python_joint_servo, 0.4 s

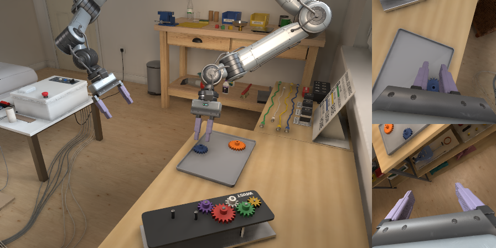R joints 45 19 -70 73 -67 -8 -140, 411 15 126, -21 50 -84, 97 1 -24, 94. L joints -17 56 -40 115 10 -59 -102, 325 342 91, 45 21 -86, 42 -91 0, 27. Torso joints 551. Base. Camera 980 816 573, -68 -56 -47, -65 76 2
right.servo_j([0.788, 0.334, -1.219, 1.270, -1.174, -0.148, -2.443])
right.gripper.move(0.094)
left.servo_j([-0.295, 0.975, -0.697, 2.002, 0.179, -1.028, -1.784])
left.gripper.move(0.027)
torso.move(0.551)
base.move(0.000, 0.000, 0.000)

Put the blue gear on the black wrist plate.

left.servo_j([-0.277, 0.922, -0.910, 1.981, 0.539, -0.997, -2.020])
